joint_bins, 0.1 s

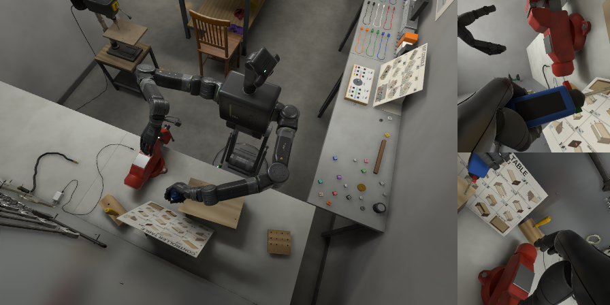R joints 121 73 -94 124 78 -89 46, 399 -329 333, 0 -17 -99, 100 0 0, 96, tips 15 -12 123, 21 105 124, 4 106 125, -13 107 121, -28 104 102. L joints 93 12 -90 65 132 -35 -113, 602 -131 298, 70 -49 -53, 56 83 -2, 5, tips 11 -34 122, 19 -62 124, 4 -46 122, -12 -54 120, -28 -56 109. Torso joints 374. Base. Camera 710 220 1380, -37 -17 -91, -41 91 -1

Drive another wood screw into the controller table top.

128 128 128 129 128 128 128 254 128 128 128 128 128 128 128 128 128 128 128 128 128 128 128 132 129 128 129 129 126 131 0 128 132 131 128 126 129 128 127 128 128 128 128 128 128 128 128 128 128 128
